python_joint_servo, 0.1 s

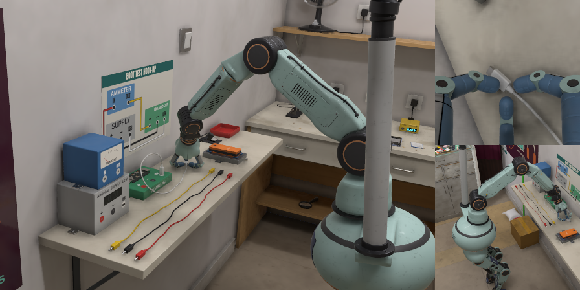R joints 8 43 90 -58 31 -76, 591 -207 6, 26 -50 -83, -38 74 -56, 20, tips 0 -19 133, 16 8 132, -16 8 132. Torso joints 269. Base. Camera -105 1250 644, 35 -88 -33, -92 -39 7
arm.servo_j([0.148, 0.746, 1.577, -1.014, 0.538, -1.330])
arm.gripper.move(0.020)
arm.move_thumb(0.000, -0.019, 0.133)
arm.move_index(0.016, 0.008, 0.132)
arm.move_middle(-0.016, 0.008, 0.132)
torso.move(0.269)
base.move(0.000, 0.000, 0.000)

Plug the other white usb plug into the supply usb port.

arm.servo_j([0.150, 0.754, 1.575, -1.021, 0.534, -1.322])
arm.gripper.move(0.015)
arm.move_thumb(0.000, -0.013, 0.133)
arm.move_index(0.012, 0.008, 0.133)
arm.move_middle(-0.012, 0.008, 0.133)
